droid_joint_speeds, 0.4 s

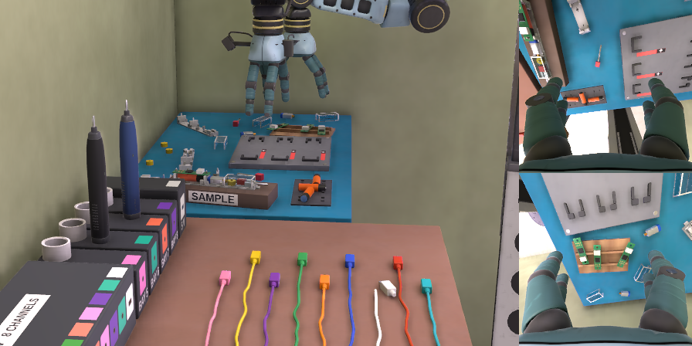R joints 12 20 -24 101 23 -102 27, 423 -191 114, 0 -1 -100, 100 0 0, 112, tips 19 -66 131, 19 66 131, -19 66 131, -19 -66 131. L joints 76 40 -105 107 -108 71 -18, 402 128 154, 0 0 -100, 0 -100 0, 112, tips 19 66 131, 19 -66 131, -19 -66 131, -19 66 131. Torso joints 905. Base. Camera -41 1722 526, 26 -92 -30, -96 -28 0

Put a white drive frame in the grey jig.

[-0.01, 0.00, 0.00, 0.03, 0.00, -0.01, 0.01, 0.00, 0.000, 0.000, 0.000, 0.000, 0.000, 0.000, 0.000, 0.000, 0.000, 0.000, 0.000, 0.000, 0.00, 0.02, 0.00, 0.03, -0.01, 0.00, 0.01, 0.00, 0.000, 0.000, 0.000, 0.000, 0.000, 0.000, 0.000, 0.000, 0.000, 0.000, 0.000, 0.000, 0.000, 0.219, -0.071, 0.311]
